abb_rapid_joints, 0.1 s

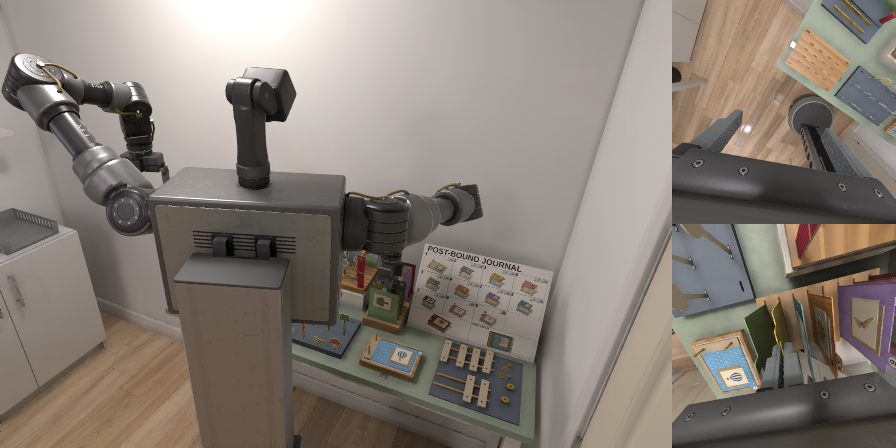R joints 79 41 -110 95 -63 -11 -108, 492 -320 944, 0 0 -100, 94 -33 0, 3. L joints -24 133 24 117 -65 31 142, 425 436 1292, 0 0 -100, 0 -100 0, 110. Torso joints 918. Base. Camera -719 -216 1797, 89 6 -45, 8 -100 3
T_ROB_R: MoveAbsJ [79.4,41.1,-110.2,95.0,-63.4,-10.5,-107.6], vmax, fine, tool0;
T_ROB_R: g_MoveTo 2.9;
T_ROB_L: MoveAbsJ [-23.7,132.8,24.0,116.8,-64.9,30.9,141.9], vmax, fine, tool0;
T_ROB_L: g_MoveTo 110.0;
Set_torso [917.5];
Set_base [0.0,0.0,0.0];

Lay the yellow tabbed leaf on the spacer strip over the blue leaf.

T_ROB_R: MoveAbsJ [82.3,42.1,-109.2,98.2,-66.5,-9.1,-105.4], vmax, fine, tool0;
T_ROB_R: g_MoveTo 0.1;
T_ROB_L: MoveAbsJ [-23.6,132.7,24.0,117.0,-64.9,30.8,141.9], vmax, fine, tool0;
Set_base [0.2,0.0,0.0];
